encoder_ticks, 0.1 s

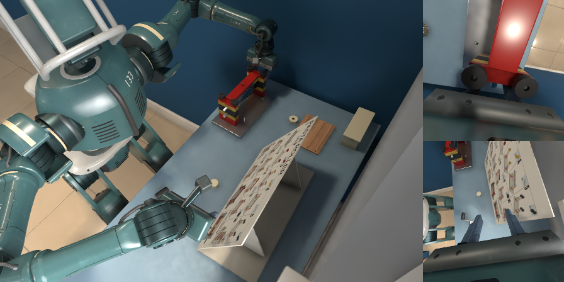R joints 102 45 -87 97 -56 75 -40, 458 -90 278, -7 57 -82, 100 5 -5, 50. L joints 102 113 -110 106 -91 85 -98, 244 548 73, -1 -10 -99, -100 5 1, 40. Torso joints 330. Base. Camera 695 -306 950, -39 46 -80, 81 58 -7
3204,2555,1060,3149,1407,2900,1598,50,3211,3331,801,3258,1011,3010,928,40,330,0,0,2048

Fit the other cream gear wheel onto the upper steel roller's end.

3204,2555,1060,3149,1407,2900,1598,50,3226,3334,852,3255,1023,3073,923,40,329,0,0,2048
